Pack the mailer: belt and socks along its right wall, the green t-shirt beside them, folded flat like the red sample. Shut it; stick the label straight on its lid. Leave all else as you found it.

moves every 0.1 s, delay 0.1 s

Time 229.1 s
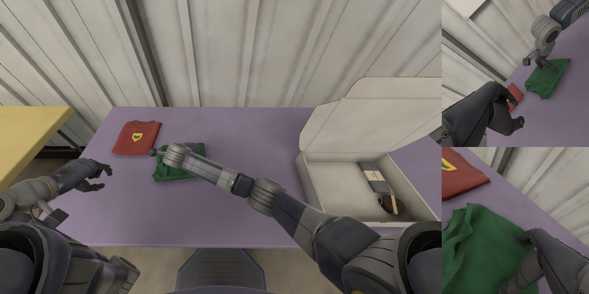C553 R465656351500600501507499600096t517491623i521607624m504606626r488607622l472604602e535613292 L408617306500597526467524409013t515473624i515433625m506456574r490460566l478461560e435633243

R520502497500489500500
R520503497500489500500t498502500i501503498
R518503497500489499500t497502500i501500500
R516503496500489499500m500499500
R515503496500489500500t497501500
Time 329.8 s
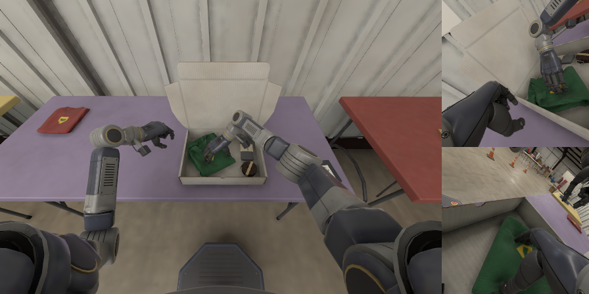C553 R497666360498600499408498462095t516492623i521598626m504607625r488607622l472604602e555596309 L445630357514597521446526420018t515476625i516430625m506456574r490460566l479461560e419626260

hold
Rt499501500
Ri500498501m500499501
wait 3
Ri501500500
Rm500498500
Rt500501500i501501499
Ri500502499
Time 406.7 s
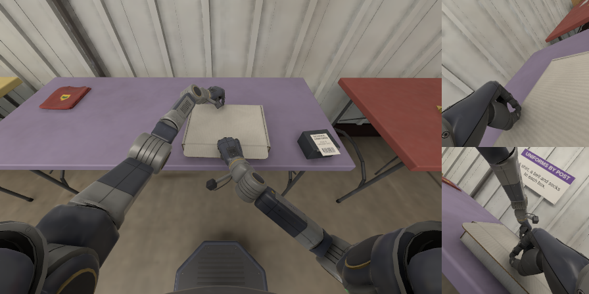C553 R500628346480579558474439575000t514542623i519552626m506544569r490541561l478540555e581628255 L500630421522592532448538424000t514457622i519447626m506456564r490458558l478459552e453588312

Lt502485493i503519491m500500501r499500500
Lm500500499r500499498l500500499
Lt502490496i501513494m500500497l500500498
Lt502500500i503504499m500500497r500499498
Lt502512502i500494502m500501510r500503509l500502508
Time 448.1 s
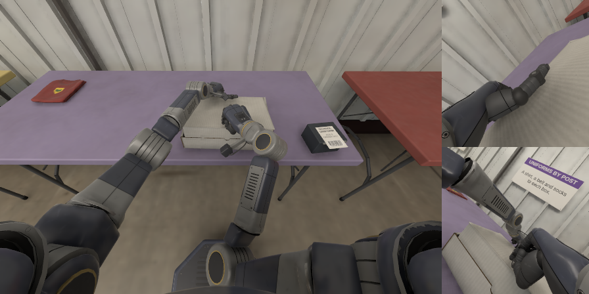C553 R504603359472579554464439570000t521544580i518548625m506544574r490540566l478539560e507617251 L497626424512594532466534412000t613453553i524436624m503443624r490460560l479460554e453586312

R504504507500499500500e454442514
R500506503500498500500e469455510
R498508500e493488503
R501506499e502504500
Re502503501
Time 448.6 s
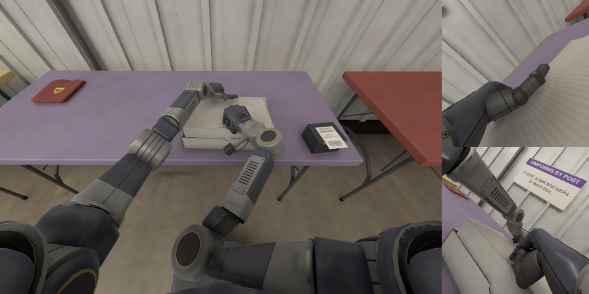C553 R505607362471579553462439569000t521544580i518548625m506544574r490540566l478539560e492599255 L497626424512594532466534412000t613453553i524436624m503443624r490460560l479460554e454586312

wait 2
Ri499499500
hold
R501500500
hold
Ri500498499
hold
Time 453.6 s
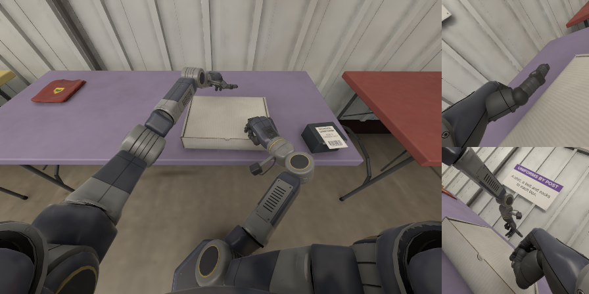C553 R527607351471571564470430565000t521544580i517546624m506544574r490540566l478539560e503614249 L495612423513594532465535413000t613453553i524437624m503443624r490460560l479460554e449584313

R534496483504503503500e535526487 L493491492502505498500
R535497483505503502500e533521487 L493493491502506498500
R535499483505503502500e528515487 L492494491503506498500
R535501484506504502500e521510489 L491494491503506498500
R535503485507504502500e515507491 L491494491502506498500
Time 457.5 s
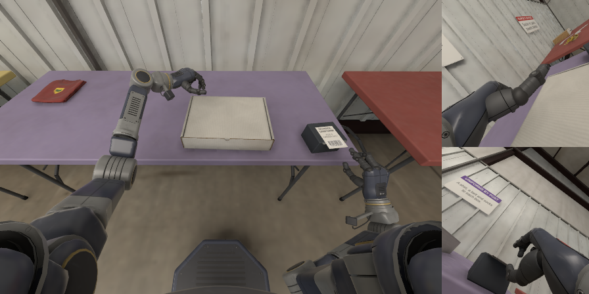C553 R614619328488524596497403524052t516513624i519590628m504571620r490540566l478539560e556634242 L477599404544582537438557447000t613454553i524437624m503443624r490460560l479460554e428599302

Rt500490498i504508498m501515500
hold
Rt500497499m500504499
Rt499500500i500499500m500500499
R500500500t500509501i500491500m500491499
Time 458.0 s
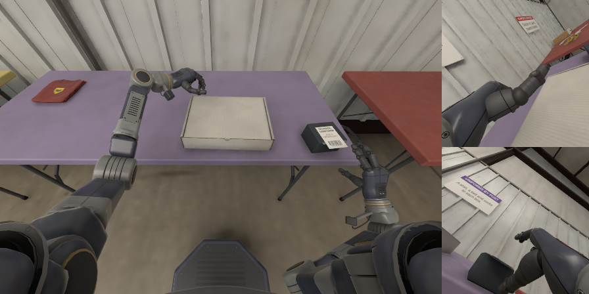C553 R614619328488524596497403524096t515489623i524604625m506606626r490540566l478539560e556634242 L477599404544582537438557447000t613454553i524437624m503443624r490460560l479460554e428599302

R500500502t500516501i500489500m500488500
R500500504501500500500i500491500m500487501
R500501505t500511500i500490500m500487501
R500501506502500500500t500513500i500488500m500488500
R500501506t500515500m500488500
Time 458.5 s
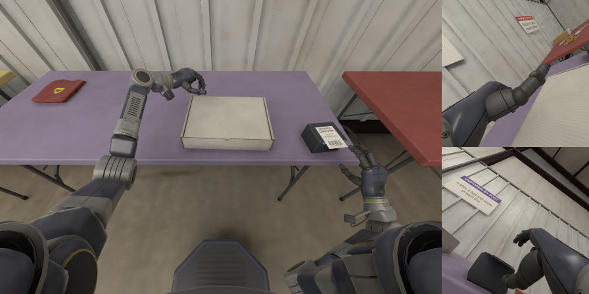C553 R614619330488524596498403523072t515504624i524591626m506591626r490540566l478539560e557634242 L476599404544582537438557447000t613454553i524437624m503443624r490460560l479460554e428599302

R500501506502500500500t500513500i500490500m500488500
R500501506502500500500t500510500i500488500m500488500
R500502506t500509500i500488500m500487500
R500502506502500500500t500509500i500489500m500492500
R500501506t500509498i499495499m500494498r500500499l501501499
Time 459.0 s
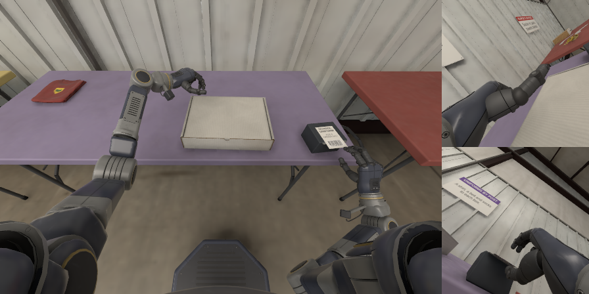C553 R615620334487520597498402520035t515522625i524572626m506572626r490540566l478539560e559634242 L476599404544582537438557447000t613454553i524437624m503443624r490460560l479460554e428599302

R500500506502499500500t500501500i500496500m500496500r500501500
R500501506t500506499i500495499m500495499r500500499
R499501506t502518494i499489497m500490496r500500498l500500498
R499500506t500504499i500497499m500497499r499500500l500499500
R499500506t499495501i500503501m500503501r500500501
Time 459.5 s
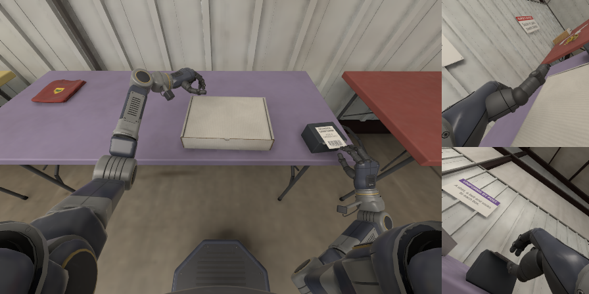C553 R614621338486518597498402518013t516534623i523562624m506562624r490540565l479539559e562634243 L476599404544582537438557447000t613454553i524437624m503443624r490460560l479460554e428599302

R499500506
R499499506l500500501
R499499506t500497501
R498500506
R498500506
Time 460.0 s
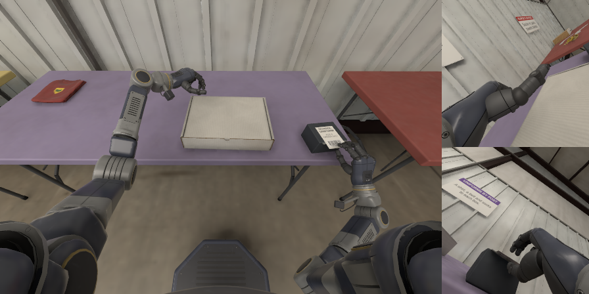C553 R614621342486518597498402518021t515529624i523565625m506565625r490540566l479539560e564633243 L476599404544582537438557447000t613454553i524437624m503443624r490460560l479460554e428599302

R499500506
R499500505
R499500504
R499499502
hold
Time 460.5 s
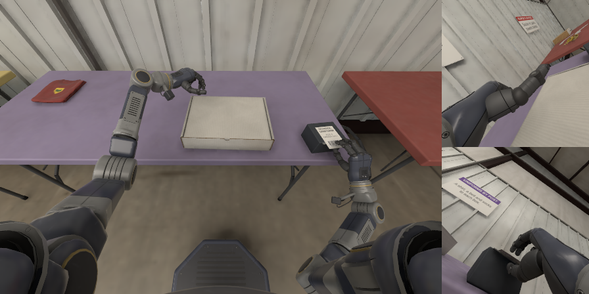C553 R613621345486518597498402518022t515528624i523565625m506565625r490540566l479539560e566633244 L476599404544582537438557447000t613454553i524437624m503443624r490460560l479460554e428599302

hold
R500500499t500502500i500499500
Rt500506500i500495500m500496500
hold
Rt500505500i500495500m500496500
Rt500505500i500495500m500496500
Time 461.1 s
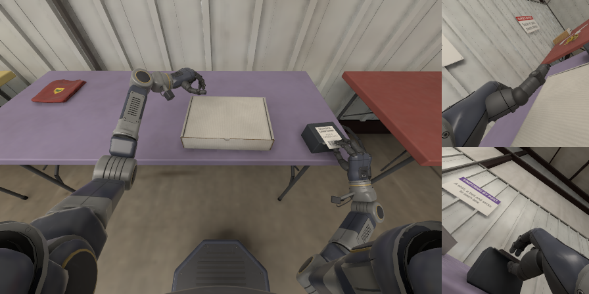C553 R613622345486518597498402518014t515532624i523561625m506562625r490540566l479539560e566633244 L476599404544582537438557447000t613454553i524437624m503443624r490460560l479460554e428599302

Rt500504500i500495500m500496500
Rt500504500i500495500m500496500
Rt500505500i500494500m500495500
Ri500495500m500495500
Rt500505500i500499499m500495500
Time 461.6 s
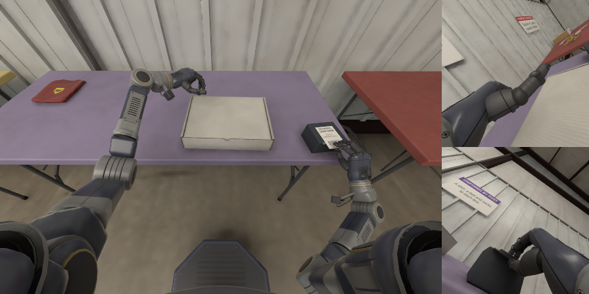C553 R613621345486518597498402518002t515538625i524554626m506557625r490540566l479539560e566633244 L476599404544582537438557447000t613454553i524437624m503443624r490460560l479460554e428599302

Rt500503500i500498499m500498500
Rt500506498i499495498m500499499r500500499l500500499
Rt501510496i498492498m500497498r500500497l501500498
Rt501512495i498491497m500495497l501500497
Ri498492497r500500497
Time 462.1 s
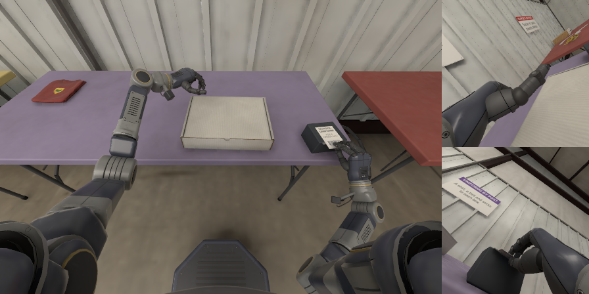C553 R613621345486518597498402518000t515540625i524553626m506554625r490540565l479539559e566633244 L476599404544582537438557447000t613454553i524437624m503443624r490460560l479460554e428599302

Rr500500497l501500497 L500499499
Rr500500497
Rr500500497l501501498
Rr500500497l500500498
Rl500500498
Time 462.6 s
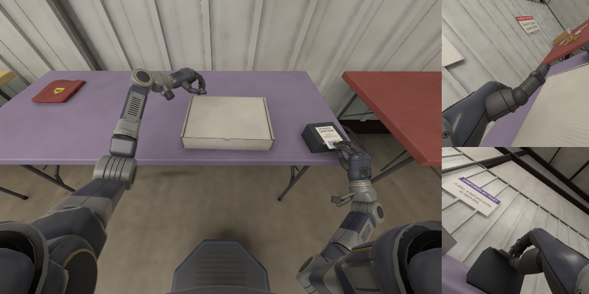C553 R614621345486518597498402518000t515541624i524552626m507553625r491540561l480539555e566633244 L477599404544582537438557447000t613454553i524437624m503443624r490460560l479460554e428599302

Rr500501497l500500498
hold
R500499499
R500498499r499501499l500501499
R500497499
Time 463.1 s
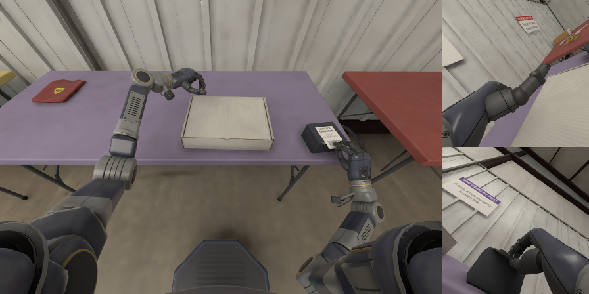C553 R614621345486518597498402518000t515541624i524552626m507553625r491541557l479539552e566633244 L477599404544582537438557447000t613454553i524437624m503443624r490460560l479460554e428599302

R500496498
R500496498m499497498r500502499l500501499
R500495497
R500495497
R500495496
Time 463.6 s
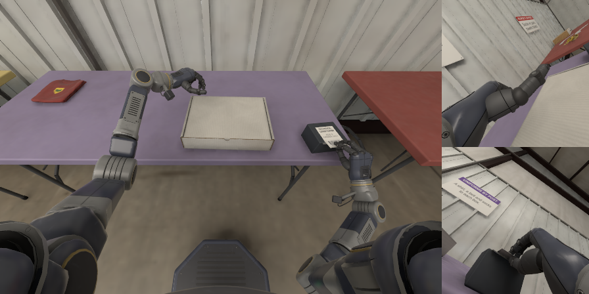C553 R613620345486518597498402518000t515541624i524552626m506553624r490543556l478541551e565633244 L477599404544582537438557447000t613454553i524437624m503443624r490460560l479460554e428599302

R500495496
R500495497
R500495498
R500496498
R499496498
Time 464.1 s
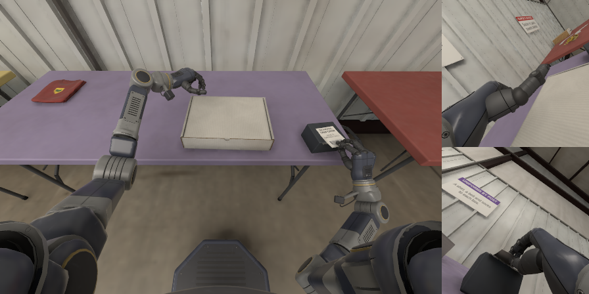C553 R614618344486518597498402518000t515542624i524552626m506554625r490543556l478541551e565633244 L477599404544582537438557447000t613454553i524437624m503443624r490460560l479460554e428599302

R499495498
R500495498
R500496498
R500497498
R500497498
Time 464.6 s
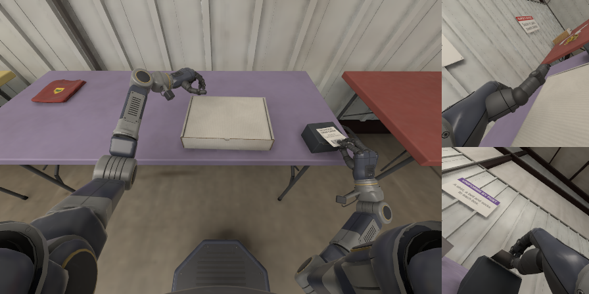C553 R614616344486518597498402518000t515542624i524552626m506554625r490543556l478541551e565633244 L477599404544582537438557447000t613454553i524437624m503443624r490460560l479460554e428599302

hold
hold
R500498499
R500493499
R499487499
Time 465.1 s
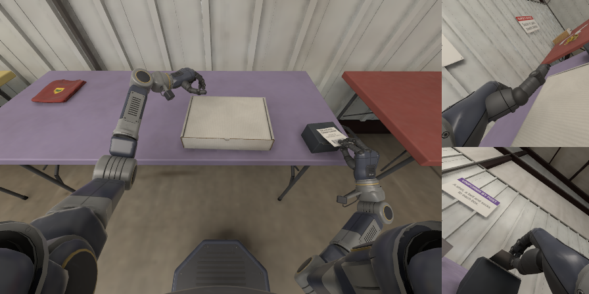C553 R614615343486518597498402518000t515542624i524552626m506554625r490543556l478541551e564633244 L477599404544582537438557447000t613454553i524437624m503443624r490460560l479460554e428599302

R498480500
R496475500
R493476501500501500500
R488479502
R482483504499501500500
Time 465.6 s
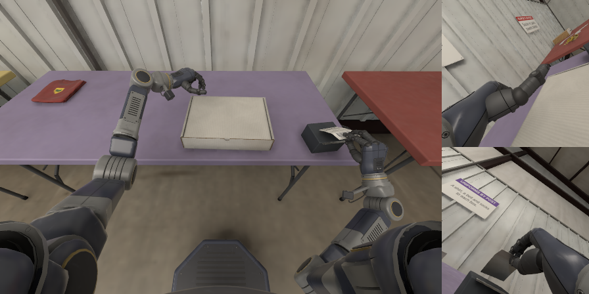C553 R612605344487518597498402518000t515542624i524552626m506554625r490543556l478541551e564634244 L477599404544582537438557447000t613454553i524437624m503443624r490460560l479460554e428599302

R478486506
R476488507499501500500
R475489507499501500500
R474490507499501500500
R474490507499502500500
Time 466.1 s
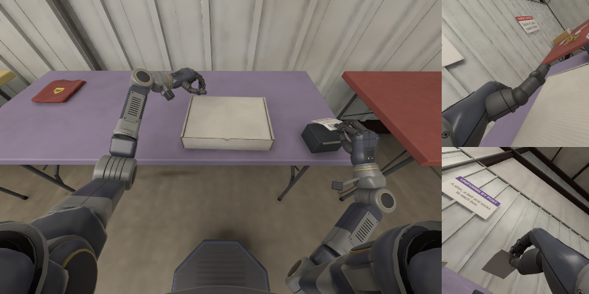C553 R601597348489521597498402520000t515542624i524552626m506554625r490543556l478541551e557634242 L477599404544582537438557447000t613454553i524437624m503443624r490460560l479460554e428599302

R474492507499502500500
R474494507499501499500
R473495507
R473497508499501500500
R473498508
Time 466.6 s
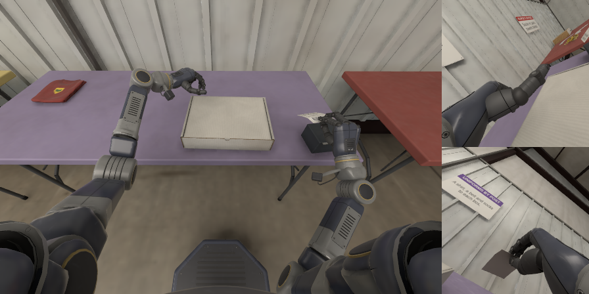C553 R586594352491523597498403523000t515542624i524552626m506554625r490543556l478541551e551634240 L477599404544582537438557447000t613454553i524437624m503443624r490460560l479460554e428599302

R473498507499501500500
R473499507
R473498507500501500500
R473498508
R473498508499501500500
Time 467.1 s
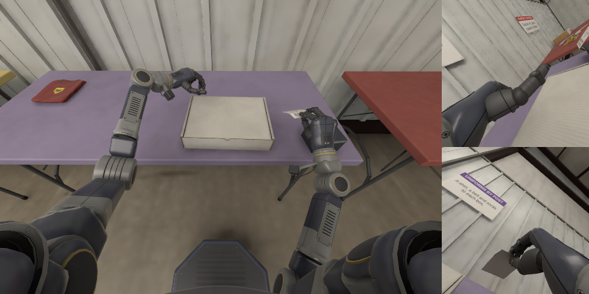C553 R571593357493524597499403524000t515542624i524552626m506554625r490543556l478541551e547633236 L477599404544582537438557447000t613454553i524437624m503443624r490460560l479460554e428599302

R473498507499501500500
R473498507499501500500
R473498508499501500500t503510497m500495498l500501500
R475498507
R479498506500501500500
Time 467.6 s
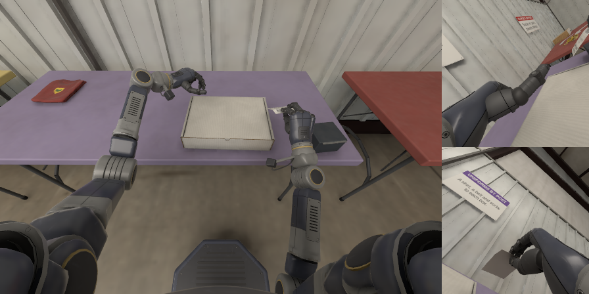C553 R556592361495526596499404526000t515542624i524552626m506554625r490543556l478541551e549633235 L477599404544582537438557447000t613454553i524437624m503443624r490460560l479460554e428599302

R482498505
R485498504500501500500e503500505
R486499503499501500500e497500504
R487500502e493500504
R487499502
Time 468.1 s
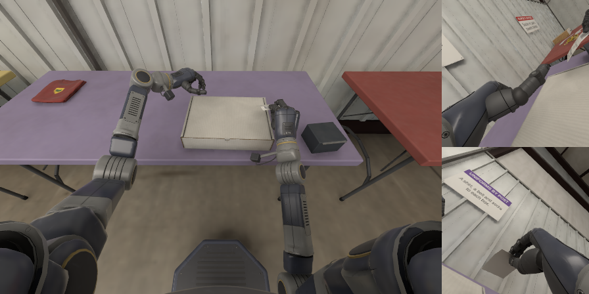C553 R546592365497527596500404527000t515541624i524552626m506554625r490543556l478542551e550634237 L477599404544582537438557447000t613454553i524437624m503443624r490460560l479460554e428599302

R487498502
R486499502500500500500
R481499504500501500500
R476498506
R473498507499501500500
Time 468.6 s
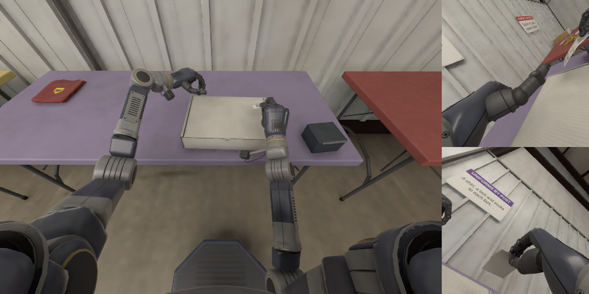C553 R538592367498528596500404528000t515541624i524552626m506554625r490543556l478542551e541633239 L477599404544582537438557447000t613454553i524437624m503443624r490460560l479460554e428599302

R473499507
R473499507499501500500e457484505
R473500507
R473501507500501500500
R474501507500501500500
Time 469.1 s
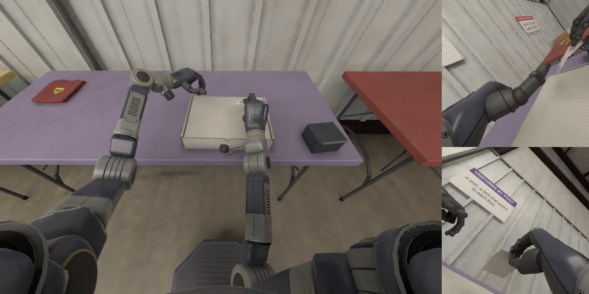C553 R523591371500530596500404530000t515541624i524552626m506554625r490543556l478542551e520626242 L477599404544582537438557447000t613454553i524437624m503443624r490460560l479460554e429599302

R473501508499501500500
R476501507e462466506
R481501505e471471505
R486501503e484483504
R494500501500501500500e494493503
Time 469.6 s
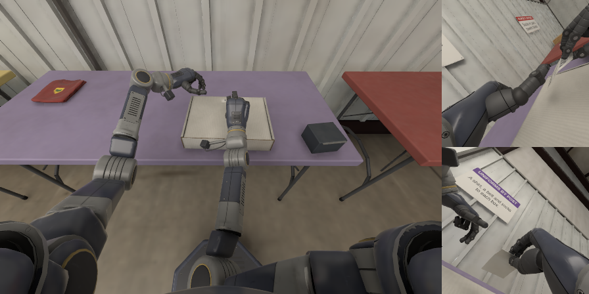C553 R509592376501530595500405530000t515541624i524552626m506554625r490543556l478542551e498609243 L477599404544582537438557447000t613454553i524437624m503443624r490460560l479460554e429599302

Re499499502
R501499499
hold
hold
hold
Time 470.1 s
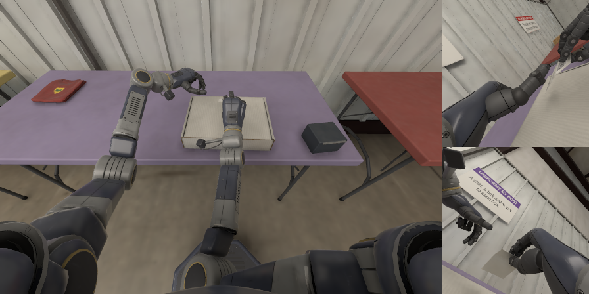C553 R508592376502530595501405530000t515541624i524552626m506554625r490543556l478542551e497607244 L477599404544582537438557447000t613454553i524437624m503443624r490460560l479460554e429599302

R502499499
R503500499
hold
Rt502511496
R501499499
Lt500499499
Lt499496500i501495501m500499501
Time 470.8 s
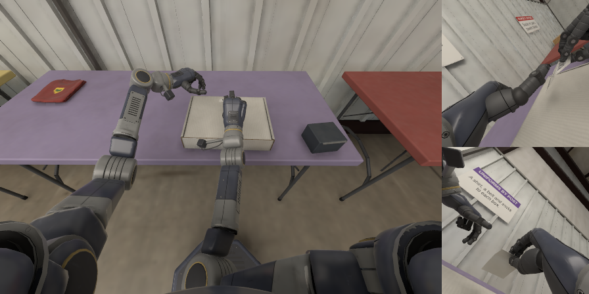C553 R508592376502530595501405530000t515542624i524552626m506554625r490543556l478542551e497607244 L477599404544582537438557447000t613453553i524437624m503443624r490460560l479460554e429599302

Lt491480507i503474501m499483506r500502508
Lt473461515i504443491m499453506r499494538l499502514
Lt452451519i502435480m500426493r494453560l494487541
Lt450460514i499451477m502428479r494398533l484447547
Lm502454477r496406506l483419521
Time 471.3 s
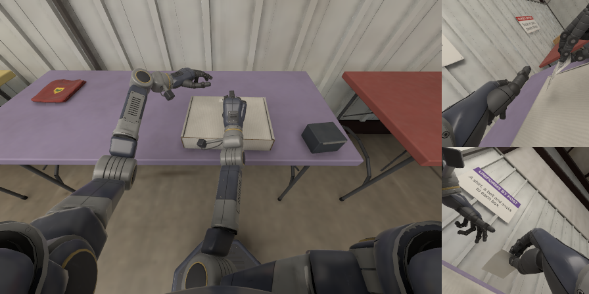C553 R508592376502530595501405530000t515542624i524552626m506554625r490543556l478542551e497607244 L477599404544582537438557447016t583411570i528376613m503384628r491440613l473461582e429599302

Lt491495502i499491492r494444482l490436499
Lt500501502i499499500r498486489
Lt502511509i493524517m499521512r499504502l500494495
Lt492523514i491557527m500574512r502550516l502521509
Lt481535512i493581520m501595482r506590494l511561501
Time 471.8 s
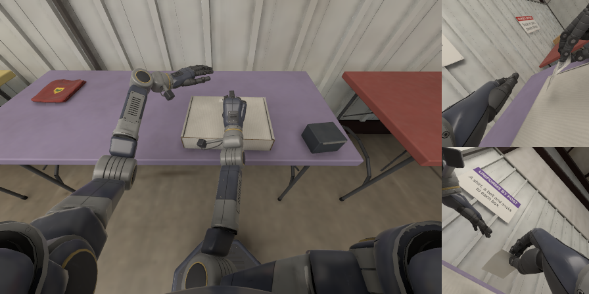C553 R508592376502530595501405530000t515542624i524552626m506554625r490543556l478542551e497607244 L477599404544582537438557447019t561403580i522373613m504365616r483365607l461386594e429599302

Lt469543501i497565506m502576455r506586458l515572476
Lt471536493i500536498m502534457r503549448l512552459
Lt479524493i500509498m501508480l507518466
Lt491510496i500503499m501502493l504502486
Lm500501495r500500496l501500495
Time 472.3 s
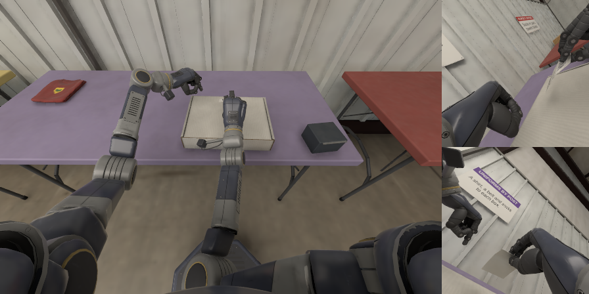C553 R508592376502530595501405530000t515542624i524552626m506554625r490543556l478542551e497607244 L477599404544582537438557447000t525454583i517448626m506456578r490460569l477462564e429599302

R501501499 Lt499501499r500500498l500499496
R501503500500500501500 Lt499501499i500501500m500500498l500499497
R501505501
R501508502500500502500 Lt499500499
R500510502500501502500 Lt498500499
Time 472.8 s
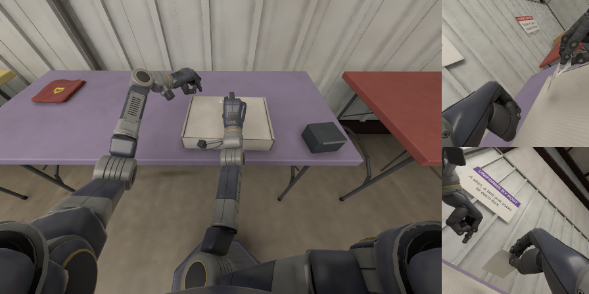C553 R508594377502531595502405530000t515542624i524552626m506554625r490543556l478542551e497607244 L477599404544582537438557447000t523456581i517452624m506456574r490460566l478461560e429599302

R501510502500501502500
R500509502500501502500
R501509502500501502500
R500510503500500502500
R501510503500500502500
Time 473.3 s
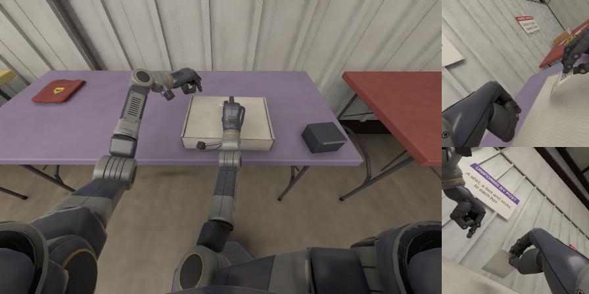C553 R508600378502531595506405531000t515542624i524552626m506554625r490543556l478542551e494604246 L477599404544582537438557447000t521456580i517452625m506456574r490460566l478461560e429599302

R501509502500501502500
R501510502500501502500
R501508502
R500506501500500501500
R501503500
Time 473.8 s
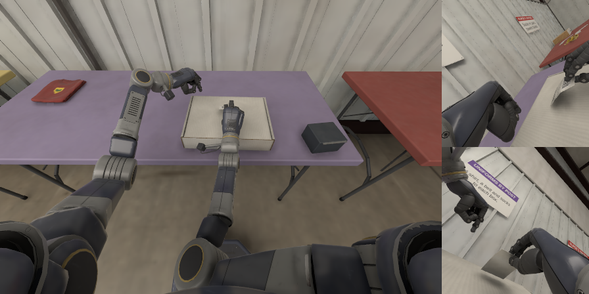C553 R508605380502531595509405530000t515542624i524552626m506554625r490543556l478542551e493602249 L477599404544582537438557447000t521456580i517452625m506456574r490460566l478461560e429599302

hold
R501500499
R500500499
hold
hold
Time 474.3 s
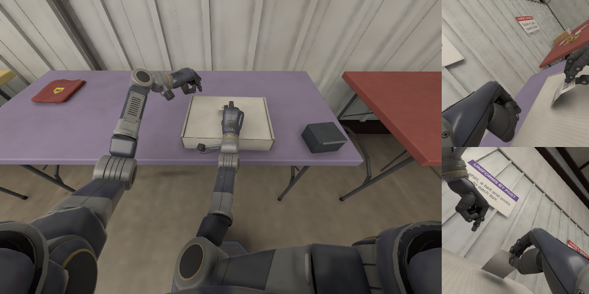C553 R508606380502531595509405531000t515542624i524552626m506554625r490543556l478542551e493602250 L477599404544582537438557447000t521456580i517452625m506456574r490460566l478461560e429599302

R500501499500501500500t501511496i498494498
R500503498500502500500
R500503498500502501500
R500503498499501500500
R500504497498501500500
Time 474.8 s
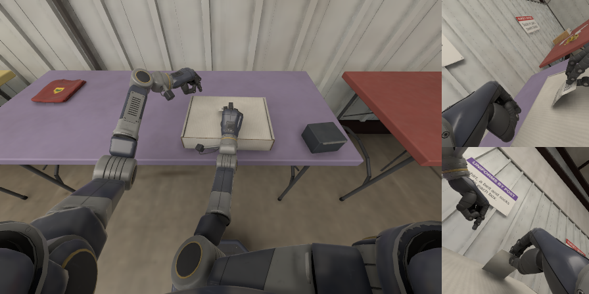C553 R507608380504531595510405531000t515542624i524552626m506554625r490543556l478542551e492601250 L477599404544582537438557447000t521456580i517452625m506456574r490460566l478461560e429599302

R500504497498500500500
R501503497497500500500
R501503496497500500500
R501503496498500501500
R501504497497500501500
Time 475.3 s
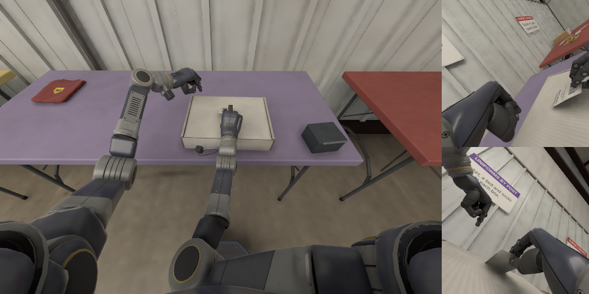C553 R507610379505536593510407535000t515542624i524552626m506554625r490543556l478542551e492600248 L477599404544582537438557447000t521456580i517452625m506456574r490460566l478461560e429599302

R501504497497500500500
R501504497497500500500
R501504497497500500500
R501503498497500500500
R501503498497500500500
